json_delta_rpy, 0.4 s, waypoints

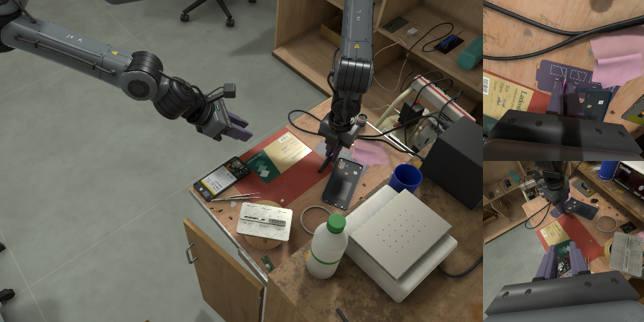R 510 129 947, 0 71 -71, 100 0 0, 26. L 509 393 764, 0 0 -100, 77 63 0, 9. Camera 1137 -42 1696, -58 15 -80, 27 96 -1

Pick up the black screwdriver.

{"right": {"position": {"x": -0.5, "y": 0.8, "z": -1.0}}, "left": {"position": {"x": 0.0, "y": 0.0, "z": 12.0}, "rotation": {"roll": 0.0, "pitch": -0.1, "yaw": 0.0}, "grip": 0.05}}
